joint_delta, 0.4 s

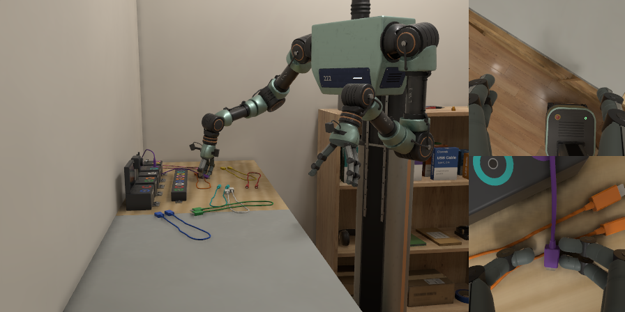R joints -16 52 96 41 -71 148, 379 -524 805, 13 -15 -98, -77 -64 0, 27, tips 0 -23 129, 12 21 131, -12 21 131. L joints -9 -1 136 -1 -102 89, 416 234 950, 41 0 -91, 0 -100 0, 126, tips 0 75 145, 12 -74 147, -12 -74 147. Torso joints 772. Base. Camera 1347 1128 1228, -55 -81 -17, -83 56 -1

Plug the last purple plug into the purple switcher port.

R497502500503503496499t500500500i500500500m500500500 B500500500
